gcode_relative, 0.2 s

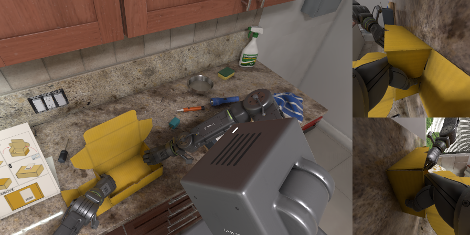R 528 -87 36, 65 9 -76, -8 100 5, 15, tips 11 28 103, 17 57 105, 3 55 105, -11 53 101, -23 51 92. L 531 126 23, 71 4 -70, -5 100 1, 0, tips 14 -34 104, 18 -44 105, 4 -43 104, -10 -42 102, -23 -41 91. Base. Camera 43 165 868, 55 -42 -73, -57 -82 4

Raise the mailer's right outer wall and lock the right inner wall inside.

T1 G91 G1 X0.3 Y-0.4 Z-4.2 A0.0 B0.0 C0.0 S0.0
T1 M100 (thumb) -0.7 4.0 -2.2
T1 M100 (index) -0.6 1.8 0.8
T1 M100 (ring) 0.7 -1.1 0.4
